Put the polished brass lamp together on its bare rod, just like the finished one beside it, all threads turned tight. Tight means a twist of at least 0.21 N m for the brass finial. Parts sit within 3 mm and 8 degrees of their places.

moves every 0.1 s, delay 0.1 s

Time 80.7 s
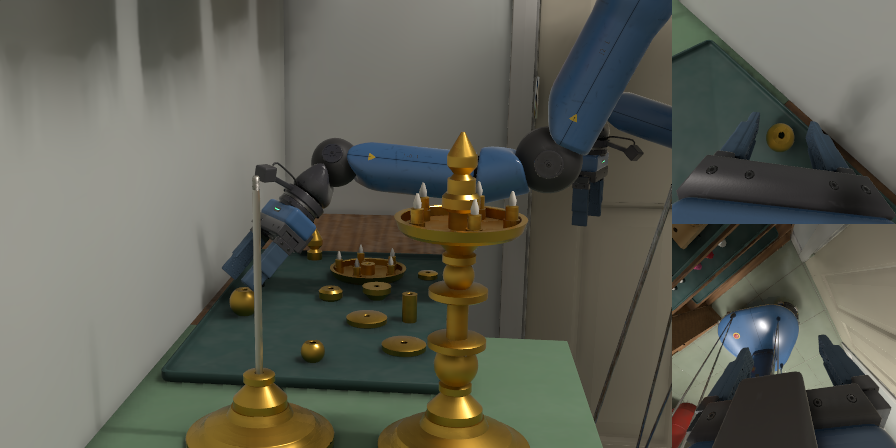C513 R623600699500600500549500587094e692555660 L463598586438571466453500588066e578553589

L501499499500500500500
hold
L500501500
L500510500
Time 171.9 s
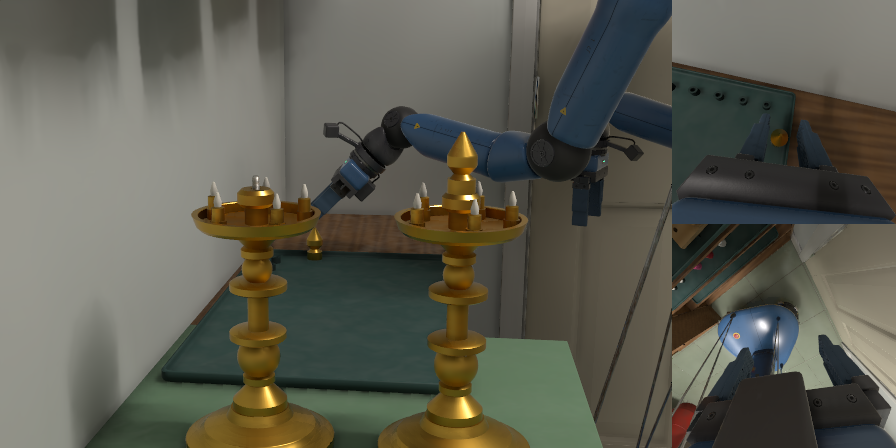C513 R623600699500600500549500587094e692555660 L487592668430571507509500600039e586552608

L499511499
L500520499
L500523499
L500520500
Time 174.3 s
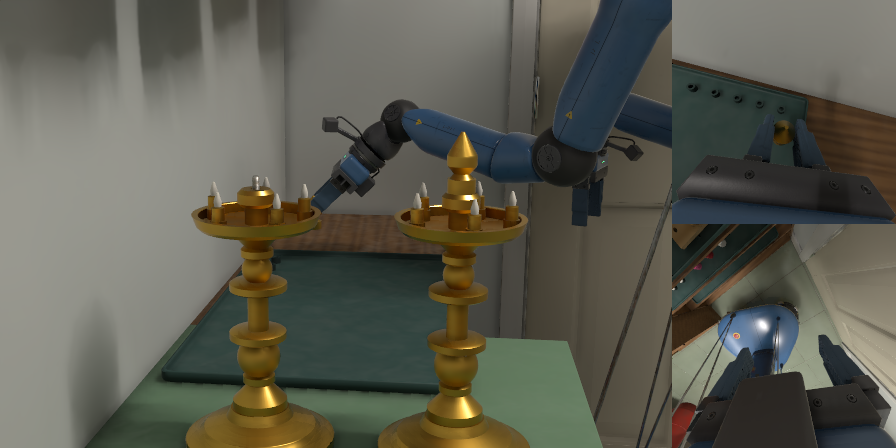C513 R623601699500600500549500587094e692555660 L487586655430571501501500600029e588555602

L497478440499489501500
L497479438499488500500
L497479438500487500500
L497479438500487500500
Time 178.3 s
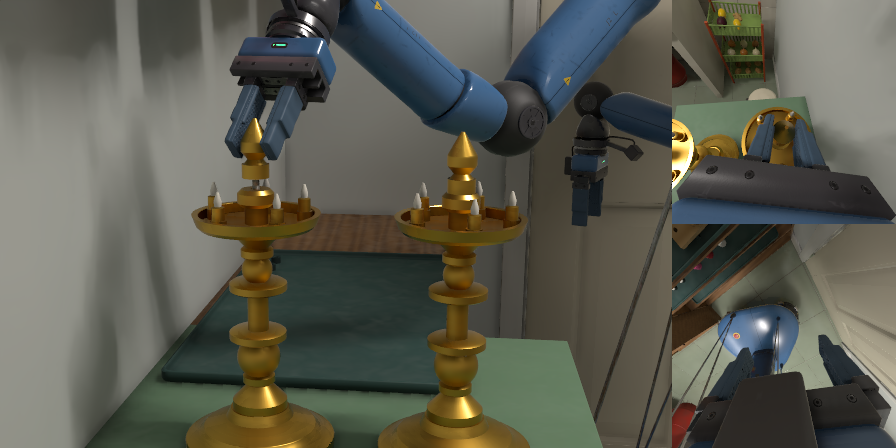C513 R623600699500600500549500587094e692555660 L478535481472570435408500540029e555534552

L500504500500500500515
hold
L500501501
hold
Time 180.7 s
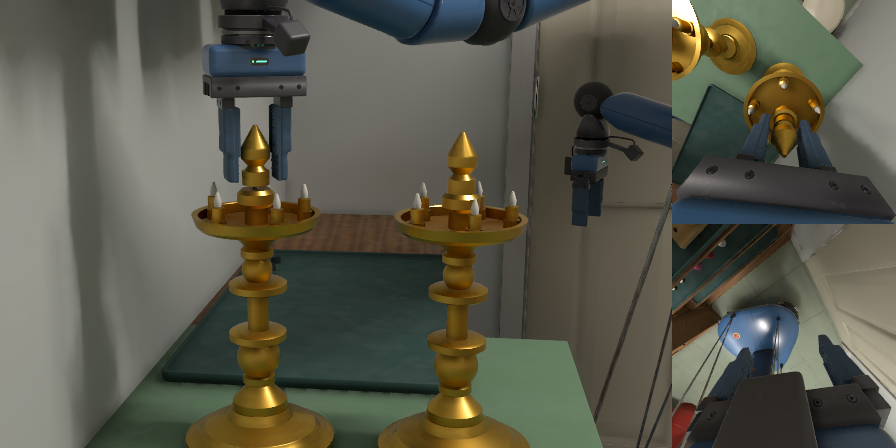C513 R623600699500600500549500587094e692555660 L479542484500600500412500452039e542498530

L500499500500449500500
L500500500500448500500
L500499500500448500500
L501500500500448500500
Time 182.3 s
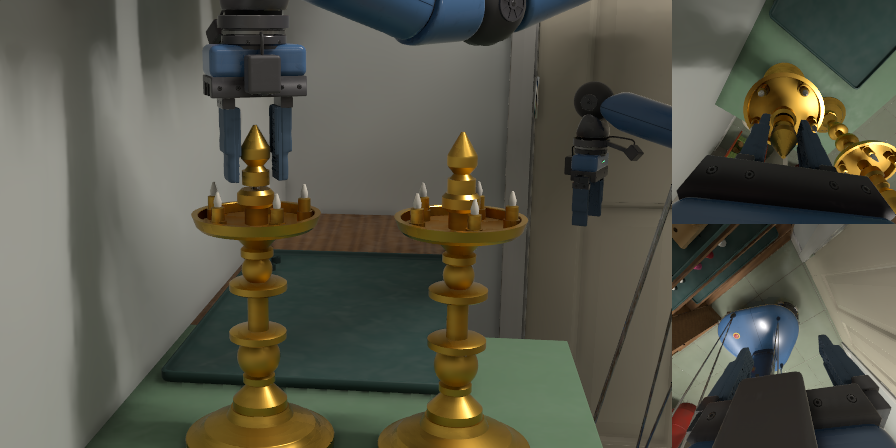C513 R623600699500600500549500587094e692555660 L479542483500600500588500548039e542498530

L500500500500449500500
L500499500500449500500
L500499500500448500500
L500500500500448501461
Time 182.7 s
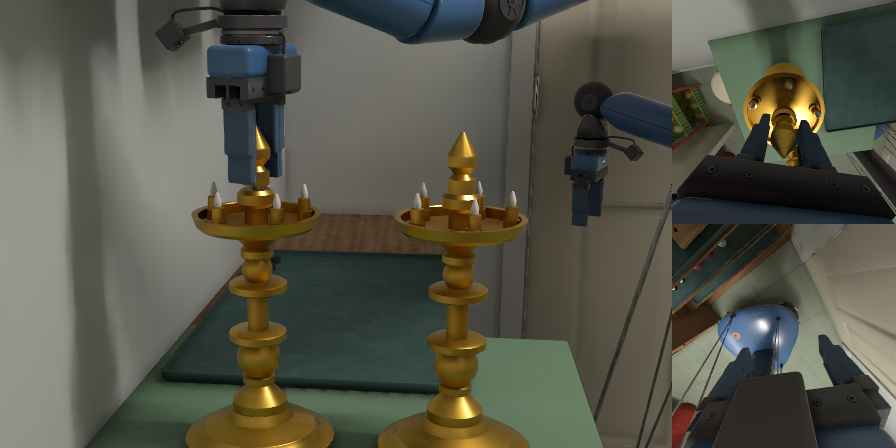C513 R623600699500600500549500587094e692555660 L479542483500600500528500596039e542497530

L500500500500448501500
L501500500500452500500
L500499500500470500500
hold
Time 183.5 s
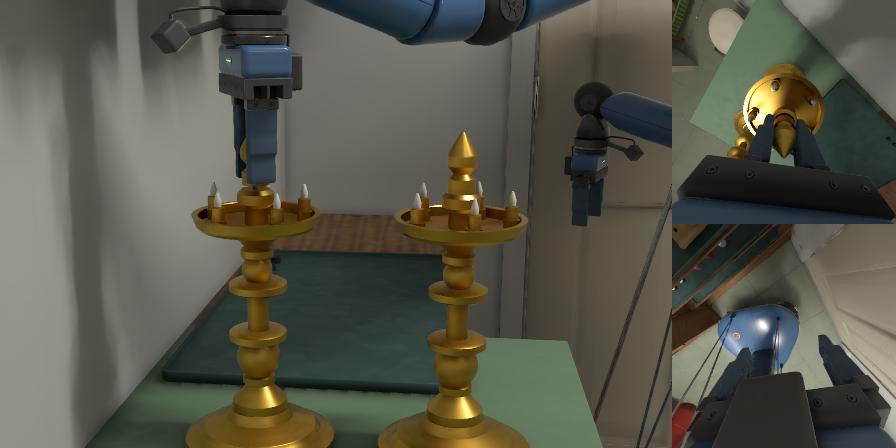C513 R623600699500600500549500587094e692555660 L479542483500600500464500593029e542498530

L501500500500522500500
L501500501500545500500
L501500501500553500500
L501500500500554500500
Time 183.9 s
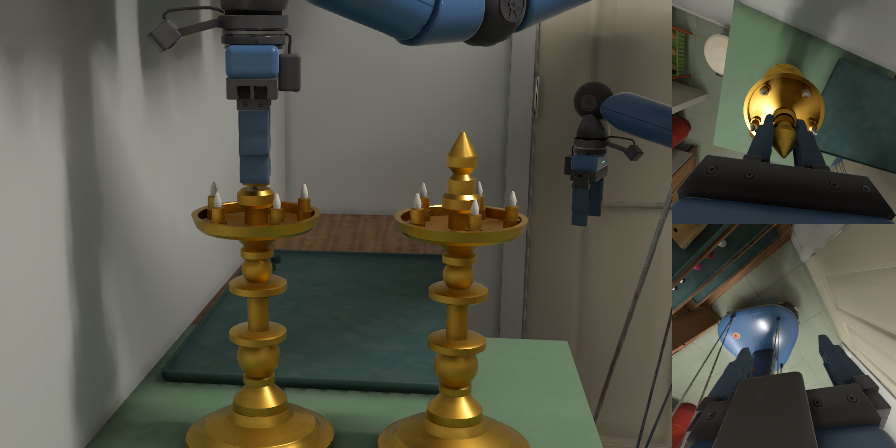C513 R623600699500600500549500587094e692555660 L479542483500600500516500599029e543498530

L501500500500554500500
L501500500500554500500
L500499500500554500500
L500499500499554500500
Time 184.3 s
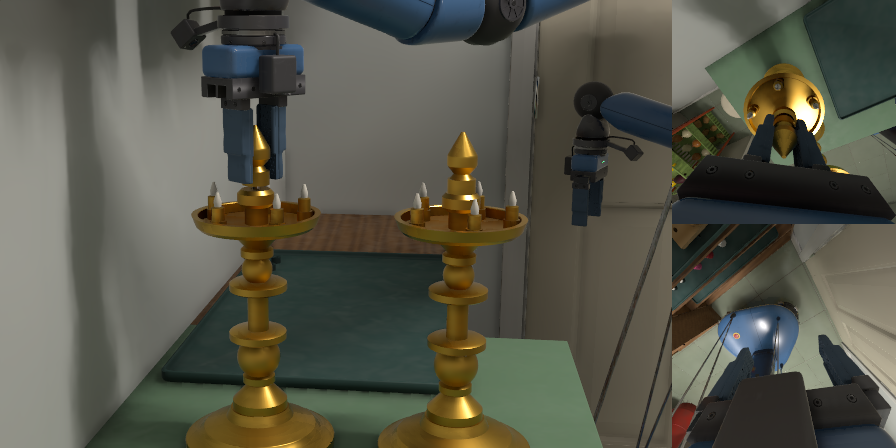C513 R623601699500600500549500587094e692555660 L479542483500600500577500563029e543498530

L500499500499554500500
L500499500500554500500
L501499500500554500500
L501499500500554500500
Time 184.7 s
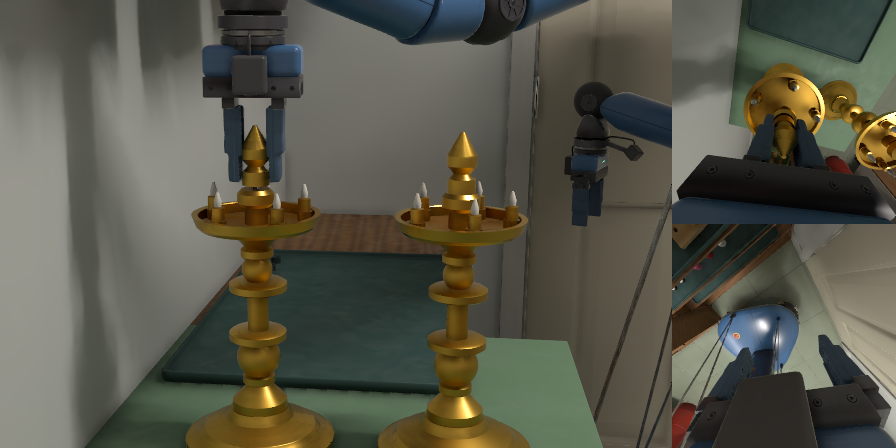C513 R623600699500600500549500587094e692555660 L479542483500600500599500487029e542498530

L501499500500554500500
L500499500500554500500
L500499500500554500500
L500499500500555500500
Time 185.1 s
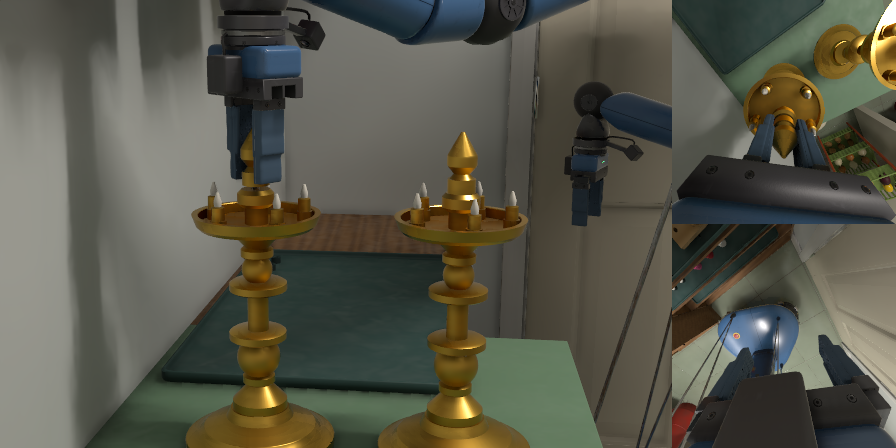C513 R623600699500600500549500587094e692555660 L479542483500600500549500413029e542497530

L500499500500554500500
L500499500500554500500
L500499500500554500500
L500499500500554500500
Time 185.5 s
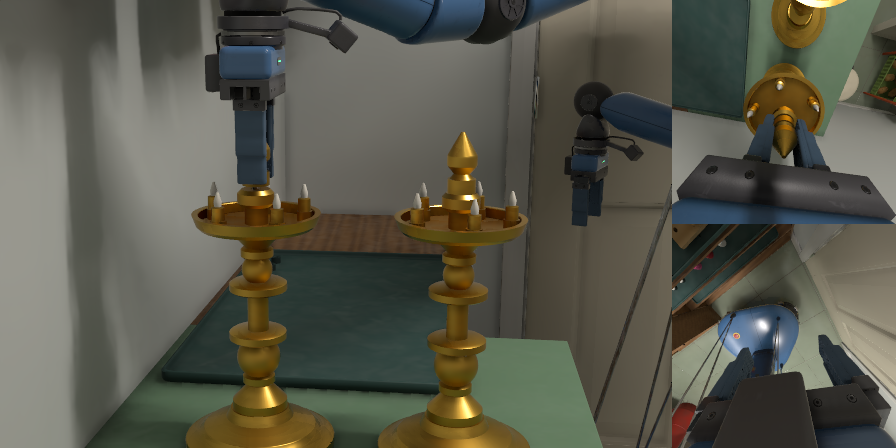C513 R623600699500600500549500587094e692555660 L479542483500600500479500402029e542497530

L500499500500554500500
L500499500500554500500
L500499500500554500500
L500499500500554500500
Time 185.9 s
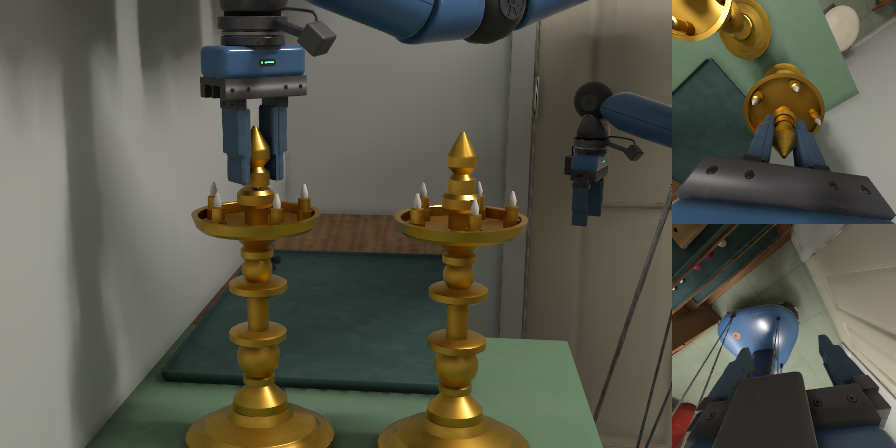C513 R623600699500600500549500587094e692555660 L479542483500600500414500448029e542497530

L500499500500554500500
L500499501500554500500
L500499501500554500500
L500499500500551500510
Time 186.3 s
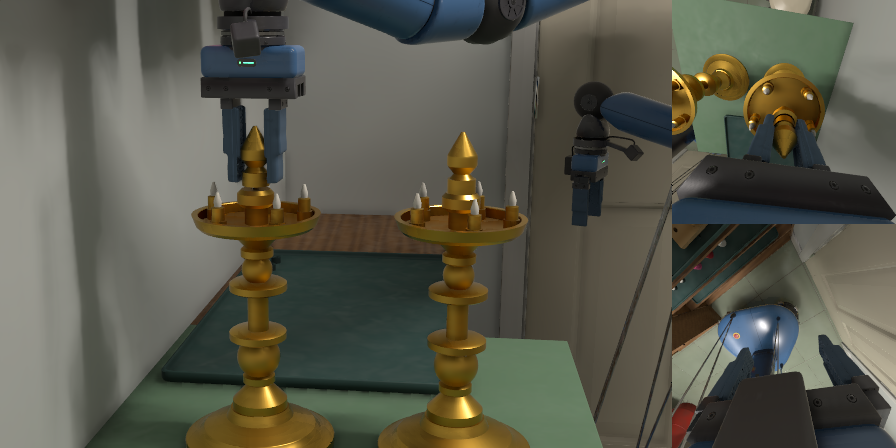C513 R623600699500600500549500587094e692555660 L479542483500600500407500537029e542497530

L501499500500532500500
L501499500500511500500
hold
L500500500500496500500
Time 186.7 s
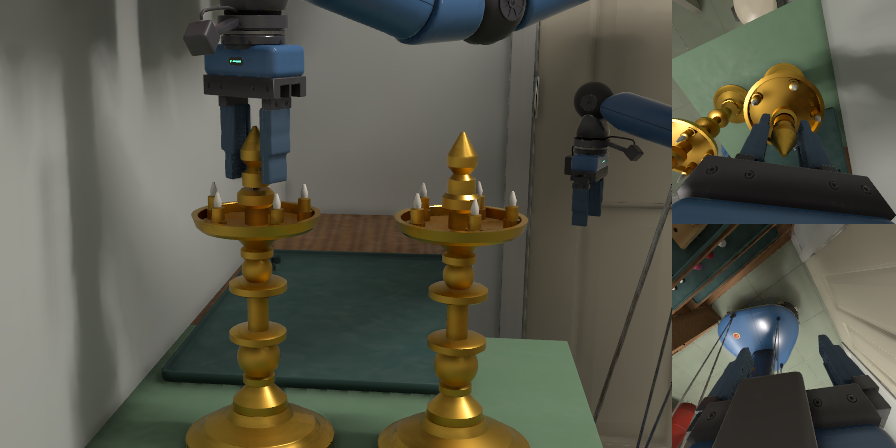C513 R623601699500600500549500587094e692555660 L479542484500600500421500562039e542498530

L500500500500477500500
L500499500500457500500
L500499501500447500500
L500500501500446500500
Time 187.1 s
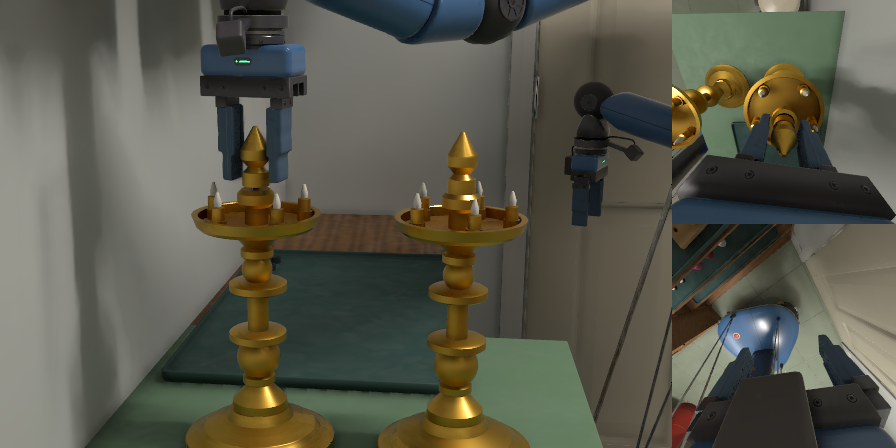C513 R623600699500600500549500587094e692555660 L479542483500600500403500522039e542497530

L501500500500446500500
L501500500500446500500
L500500500500446500500
L500500500500446500500
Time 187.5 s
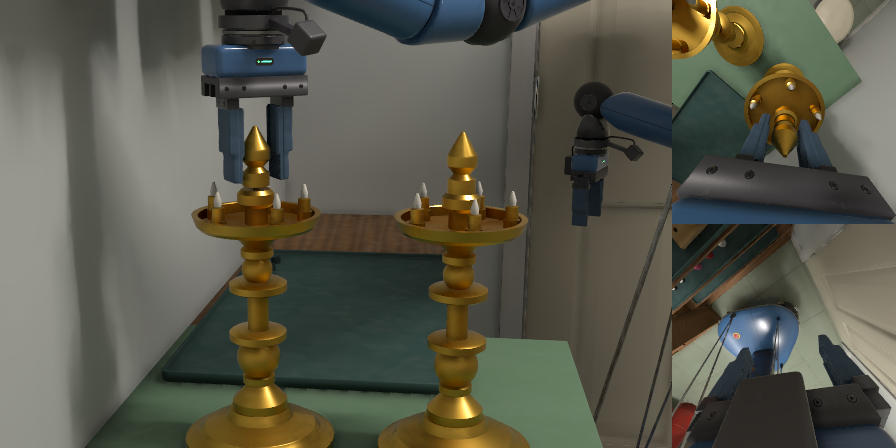C513 R623600699500600500549500587094e692555660 L479542484500600500417500444039e542498530

L500499500500446500500
L500499500500446500500
L500499500500445500500
L500500500500445500500
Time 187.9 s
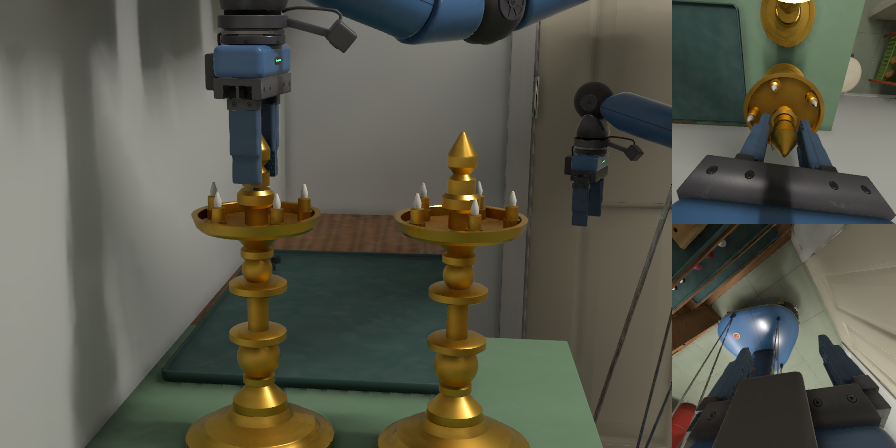C513 R623600699500600500549500587094e692555660 L479542484500600500495500400039e542497530

L501500500500446500500
L501500500500447500500
L500500500500446500500
L500499500500446500500
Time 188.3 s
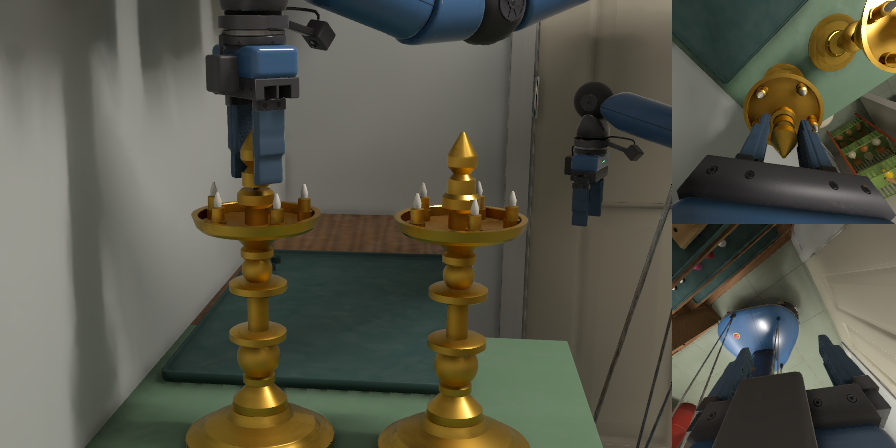C513 R623600699500600500549500587094e692555660 L479542483500600500570500429039e542497530

L500499500500446501500
L500500500500446501500
L500500500500446500500
L500499500500446500500
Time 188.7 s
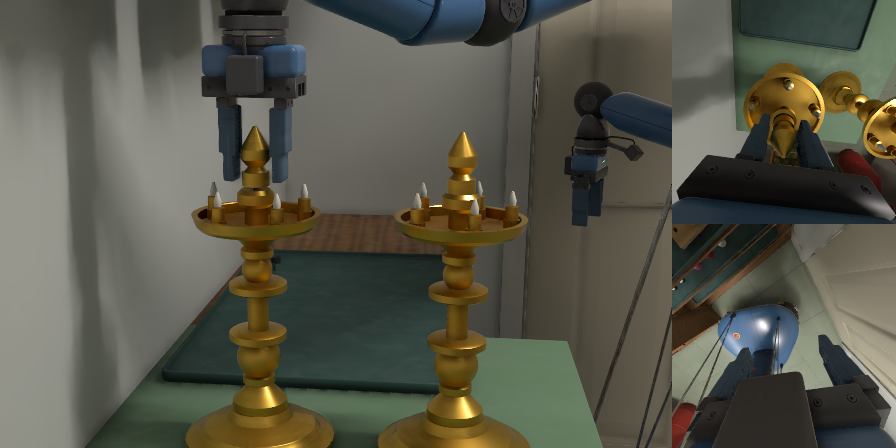C513 R623600699500600500549500587094e692555660 L479542483500600500600500492039e543498530

L500499500500446500500
L501500500500445500500
L500500500500446500500
L500500500500446500500
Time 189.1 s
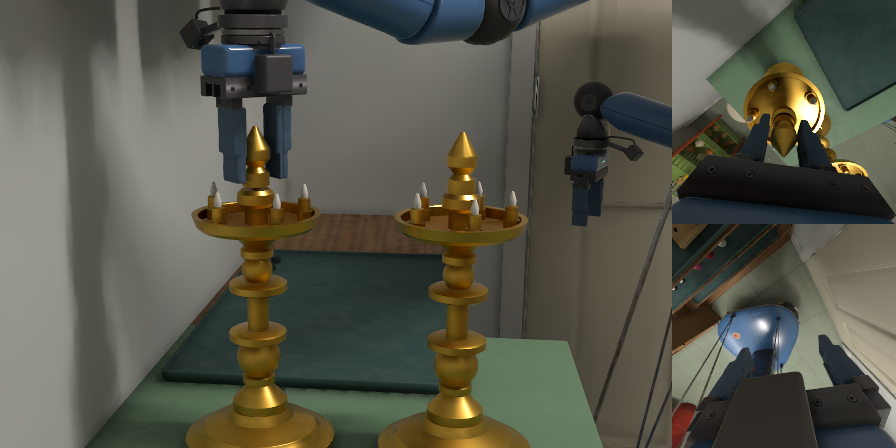C513 R623601699500600500549500587094e692555660 L479542483500600500566500575039e542498530

L500499500500446500500
L500500501500446500461
L500500500500446501500
L500500500500450501500
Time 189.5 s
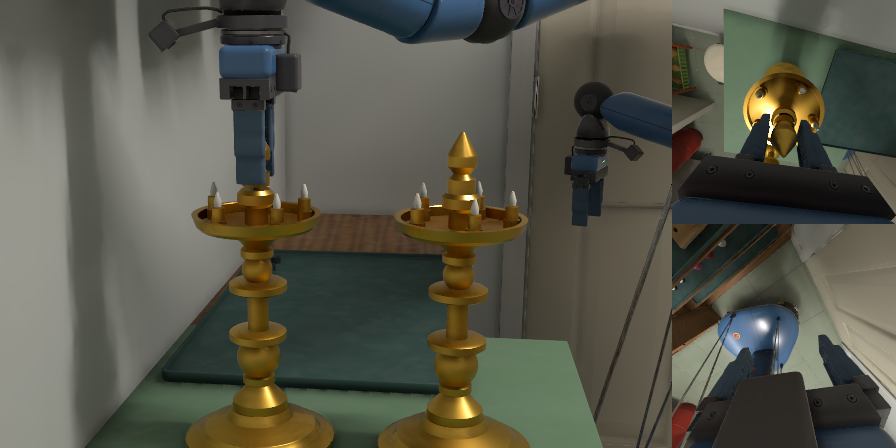C513 R623600699500600500549500587094e692555660 L479542484500600500500500600039e542497530

L501499500500468500500
hold
hold
hold
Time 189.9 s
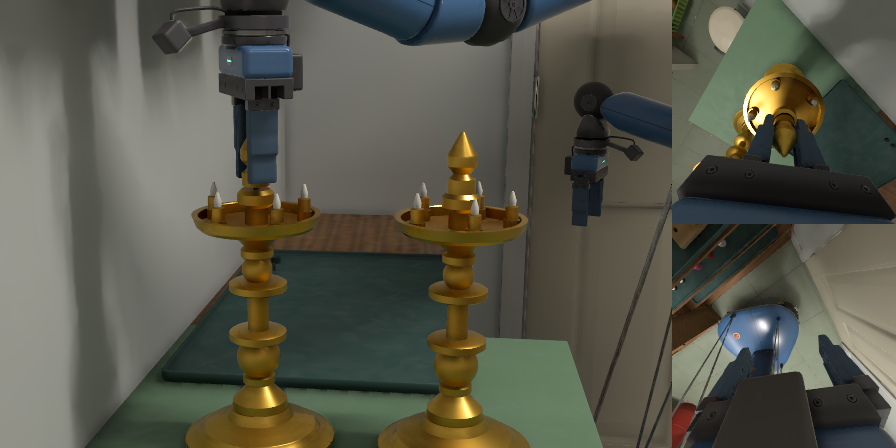C513 R623600699500600500549500587094e692555660 L479542483500600500463500593029e543498530

hold
hold
hold
hold
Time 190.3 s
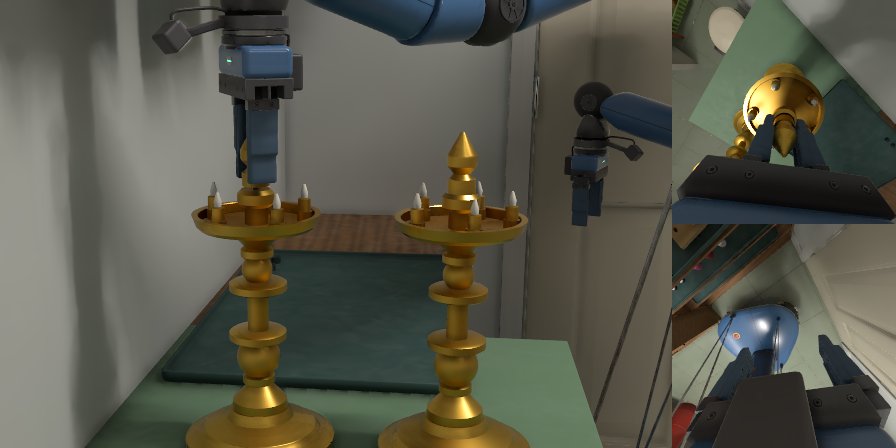C513 R623600699500600500549500587094e692555660 L479542483500600500463500593029e543498530

hold
hold
L500499500500523500500
L500499500500546500500
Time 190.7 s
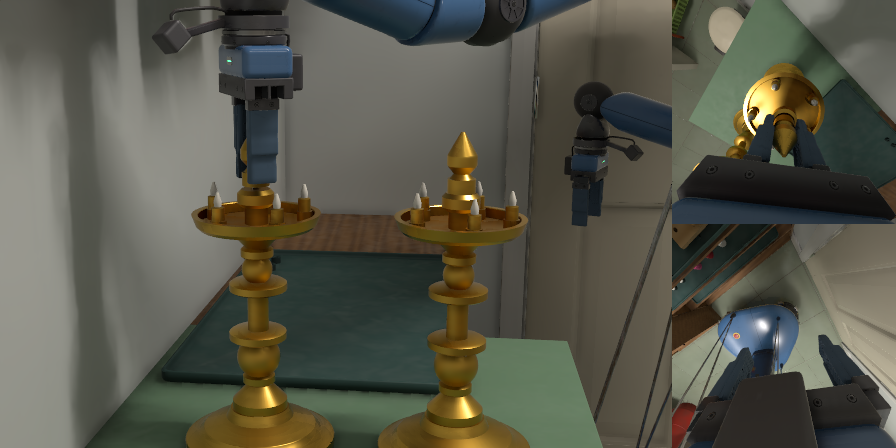C513 R623600699500600500549500587094e692555660 L479542483500600500476500597029e543498530

L500498500500553500500
L500498501500553500500
L500498501500554500500
L500498501500555500500
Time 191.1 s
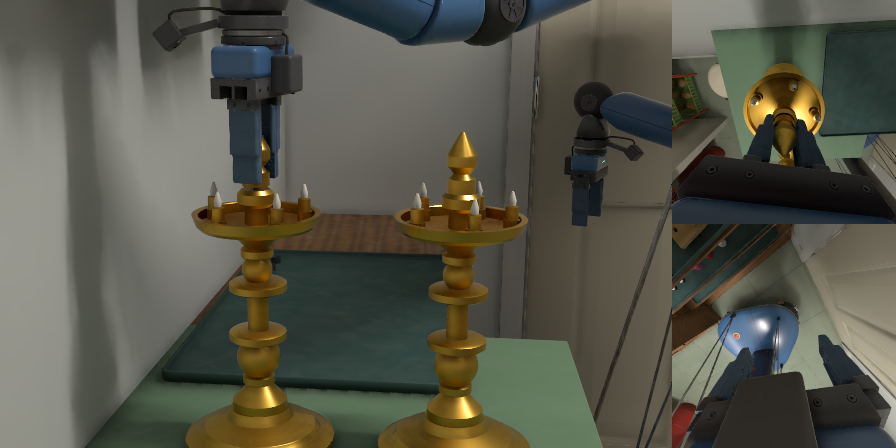C513 R623600699500600500549500587094e692555660 L479542483500600500545500589029e543498530

L501498501500554500500
L501498501500554500500
L501498501500554500500
L501498501500554500500
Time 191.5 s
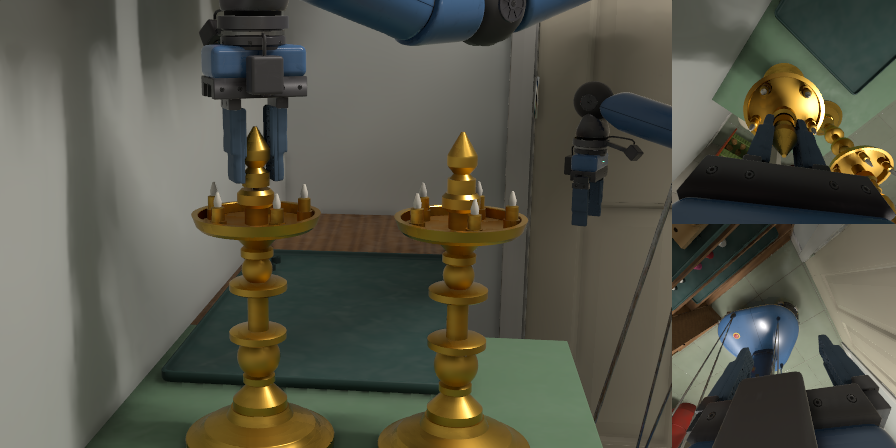C513 R623600699500600500549500587094e692555660 L479542483500600500596500528029e542498530

L501498501500554500500
L501498501500555500500
L501498501500555500500
L501498501500554500500
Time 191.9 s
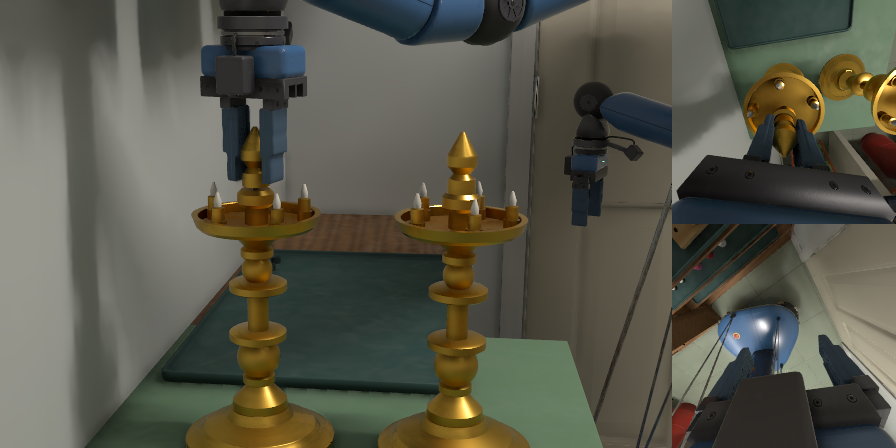C513 R623600699500600500549500587094e692555660 L479542483500600500585500448029e542498530

L501498501500554500500
L501498501500554500500
L501498501500554500500
L501498501500554500500
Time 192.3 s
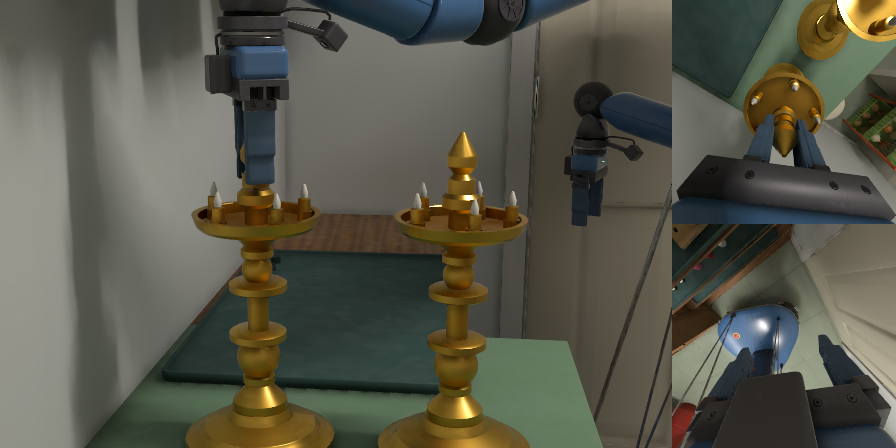C513 R623600699500600500549500587094e692555660 L479542483500600500510500401029e542498530

L501498501500554500500
L501498501500554500500
L501498501500555500500
L501498500500555500500
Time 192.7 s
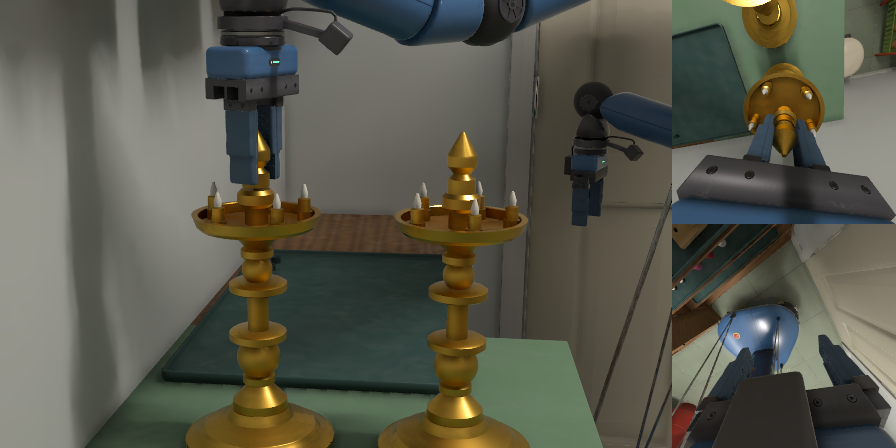C513 R623600699500600500549500587094e692555660 L479542483500600500434500425029e542498530

L501498500500554500500
L501498500500554500500
L501498500500554500500
L501498500500554500500
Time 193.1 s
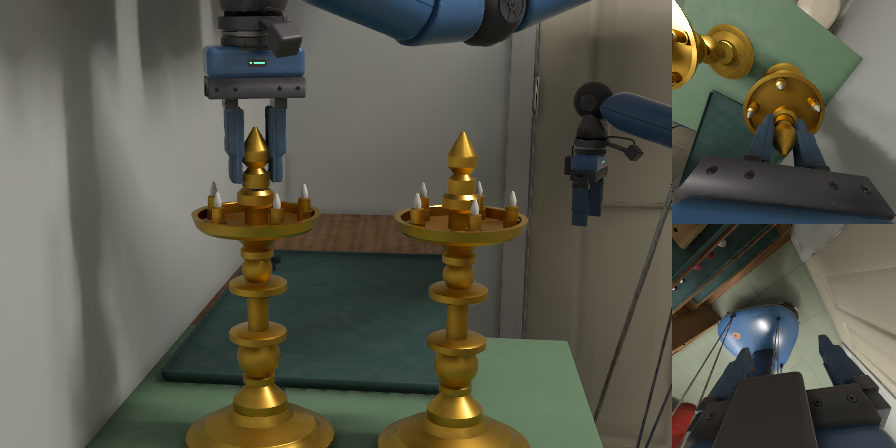C513 R623600699500600500549500587094e692555660 L479542484500600500401500488029e542498530

L501498500500554500500
L501497500500551500510
L501497500500531500500
L500497500500511500500
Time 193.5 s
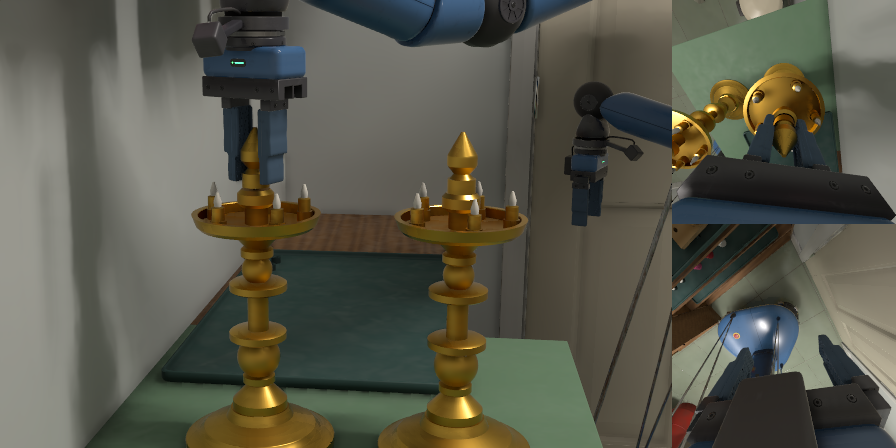C513 R623600699500600500549500587094e692555660 L479542484500600500419500559029e543498530

hold
L501500501500496500500
L500501501500477500500
L500501500500457500500
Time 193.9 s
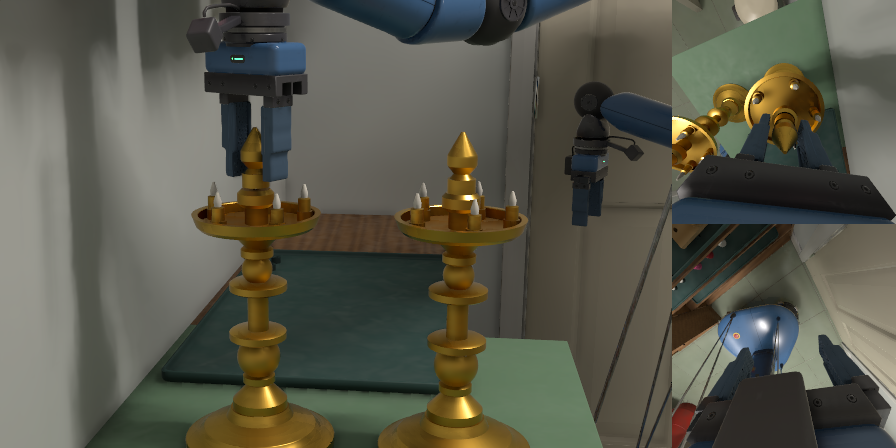C513 R623601699500600500549500587094e692555660 L479542484500600500413500550039e543498530

L500500500500448500500
L501500500500446500500
L500499500500445500500
L500499500500446500500
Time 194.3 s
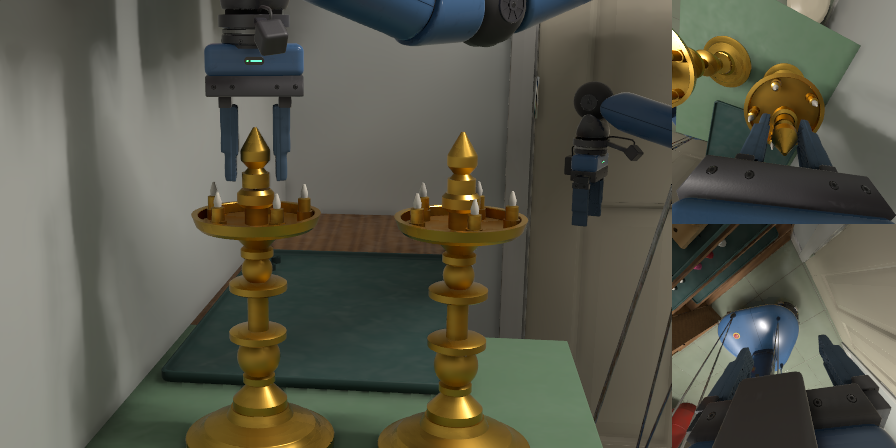C513 R623601699500600500549500587094e692555660 L479542483500600500404500472039e542498530

L500500500500446500500
L500500500500446500500
L500500500500446500500
L501499501500446500500
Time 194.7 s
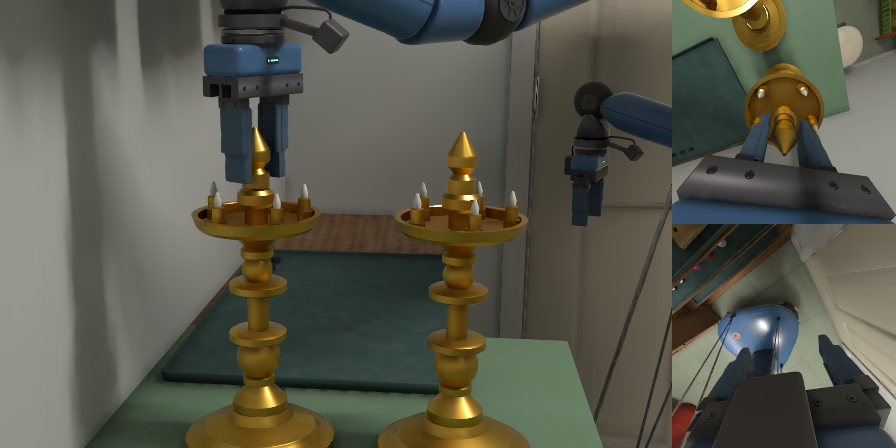C513 R623601699500600500549500587094e692555660 L479542483500600500446500416039e542498530

L501499501500446500500
L500500500500446501500
L500500500500446501500
L500500500501446500500
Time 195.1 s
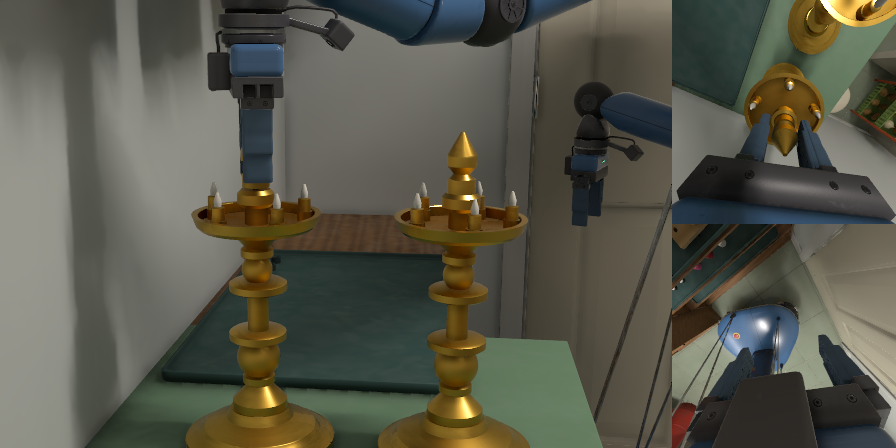C513 R623601699500600500549500587094e692555660 L479542484500600499535500406039e543498531

L500500500501446500500
L500499500500446500500
L501499500500446500500
L500499500500446500500
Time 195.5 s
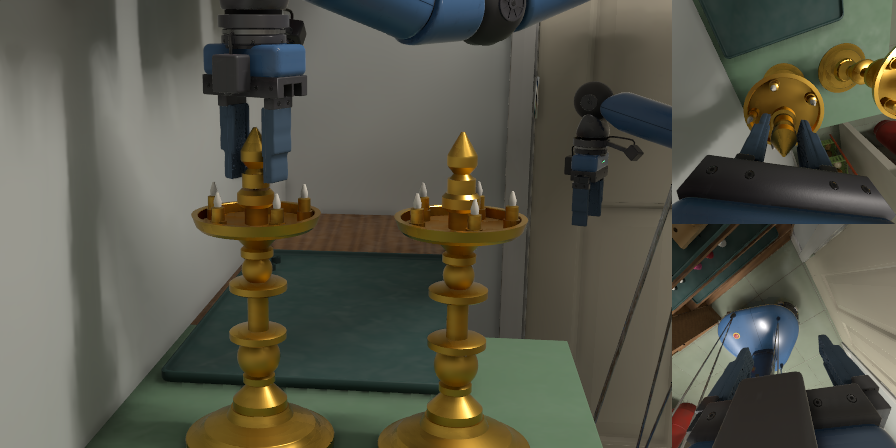C513 R623600699500600500549500587094e692555660 L479542484500600500592500462039e542498530

L500500500500446500500
L500500500500446500500
L500500500500446500500
L500499500500445500500
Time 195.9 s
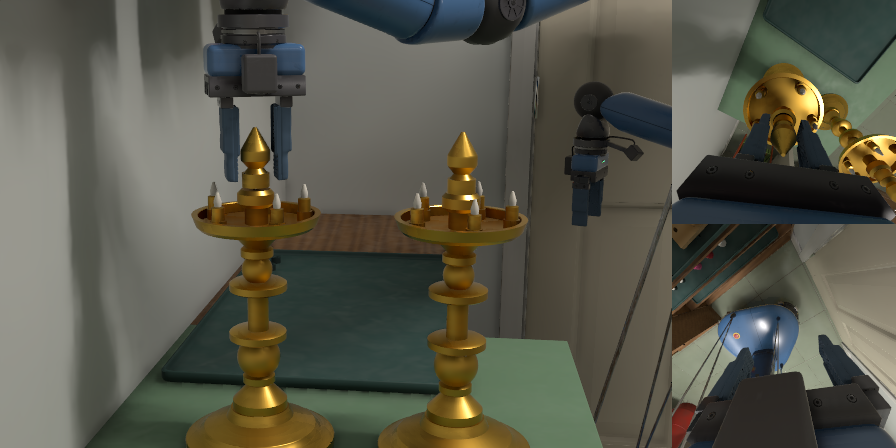C513 R623600699500600500549500587094e692555660 L479542484500600500591500542039e542497530

L500499500500446500500
L501500500500446500500
L501500500500446500500
L500500500500446500461
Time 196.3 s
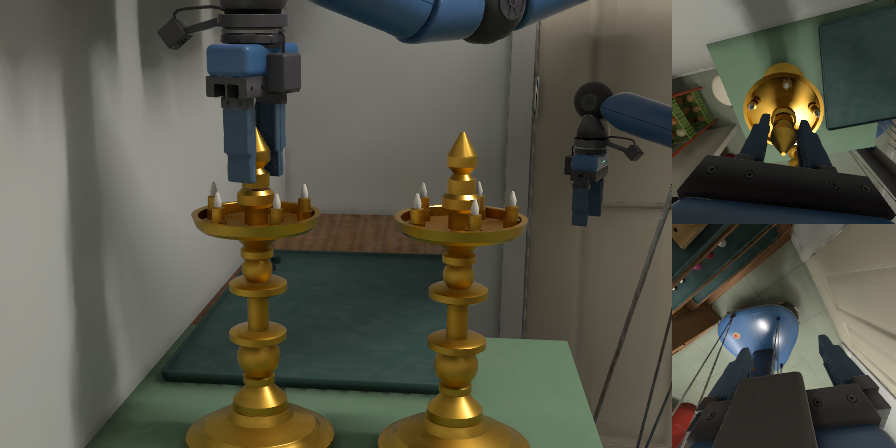C513 R623600699500600500549500587094e692555660 L479542484500600500540500591039e542497530

L500500500500446500500
L500500500500449500500
L500499500499469500500
L500499500499489500500
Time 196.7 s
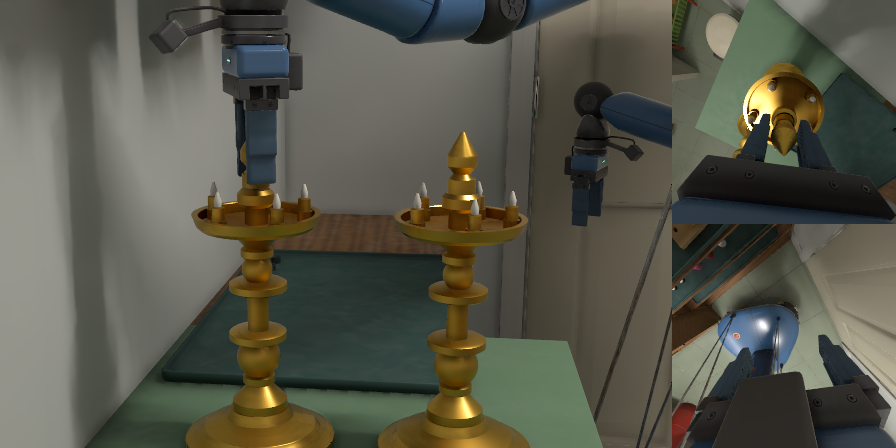C513 R623600699500600500549500587094e692555660 L479542483500600500467500594031e542497530

hold
hold
hold
hold
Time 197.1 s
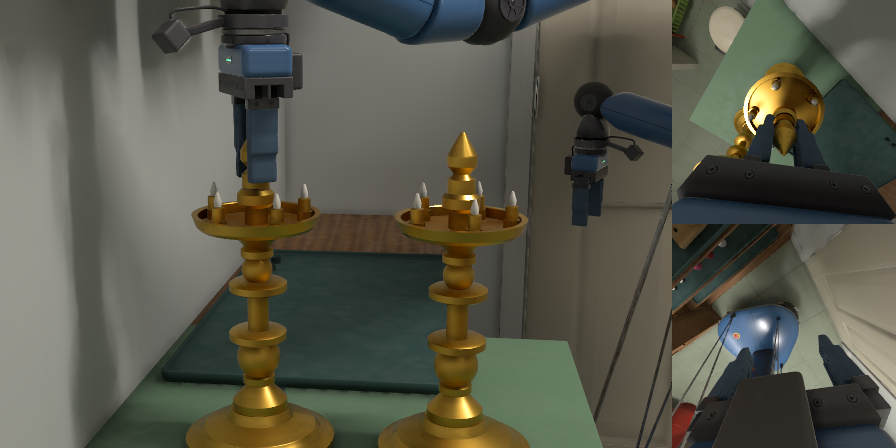C513 R623600699500600500549500587094e692555660 L479542483500600500463500593029e542498530

L500499500500523500500
L500499500500546500500
L500499500500554500500
L500499501500554500500
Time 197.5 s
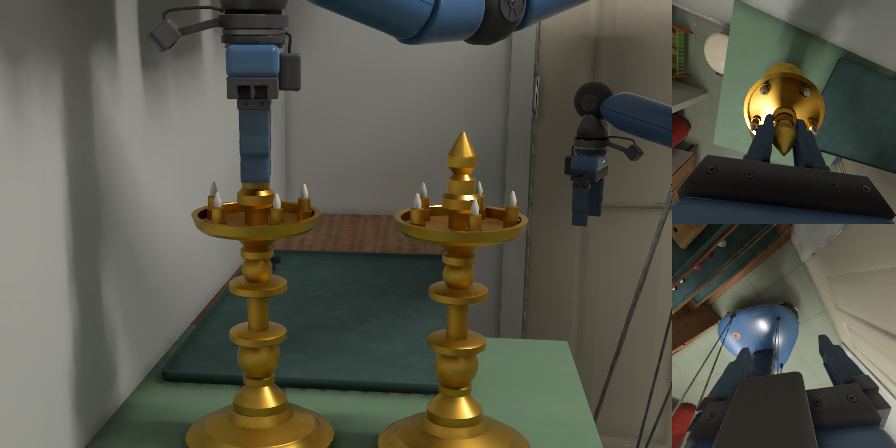C513 R623600699500600500549500587094e692555660 L479542483500600500516500599029e542498530

L500499501500554500500
L500499501500554500500
L500499501500554500500
L500499501500554500500
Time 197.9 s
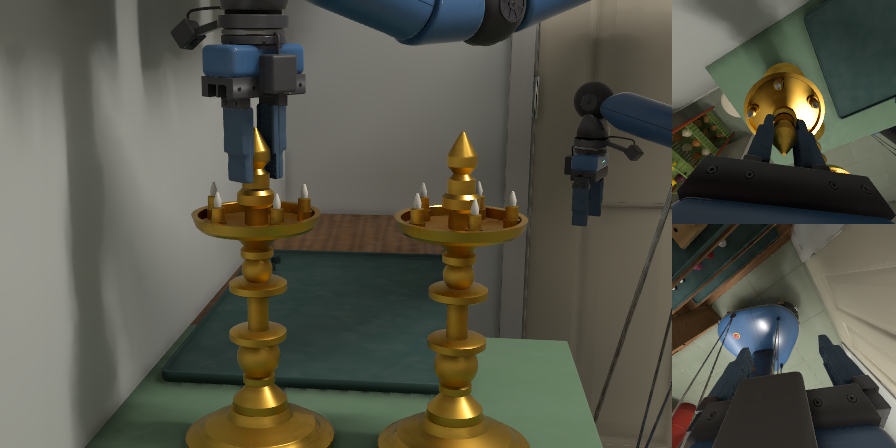C513 R623600699500600500549500587094e692555660 L479542483500600500577500564029e542498530

L501499501500555500500
L501499501500555500500
L501499501500554500500
L501499501500554500500
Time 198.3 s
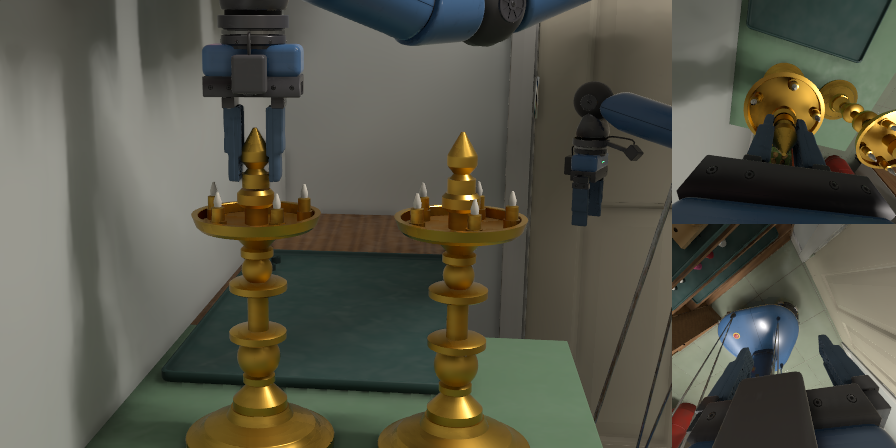C513 R623600699500600500549500587094e692555660 L479542483500600500599500486029e543498530

L501499501500554500500
L501499501500554500500
L501499501500554500500
L501499501500554500500
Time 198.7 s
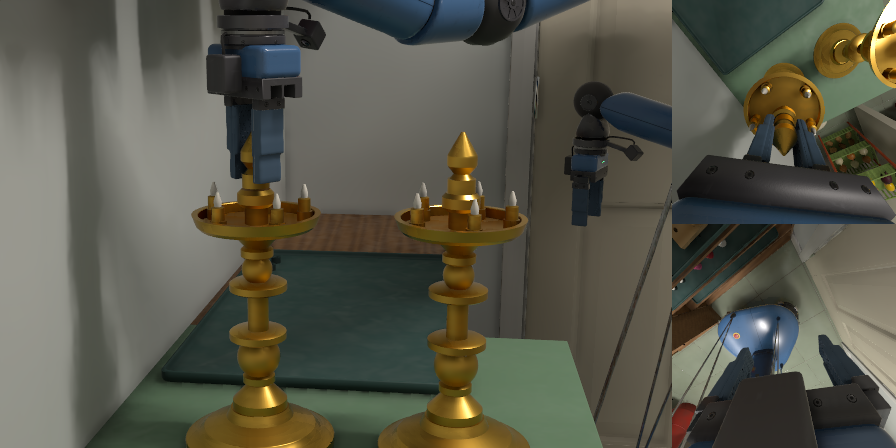C513 R623600699500600500549500587094e692555660 L479542483500600500557500418029e542498530

L501499501500554500500
L501499501500554500500
L501499501500554500500
L501499501500555500500
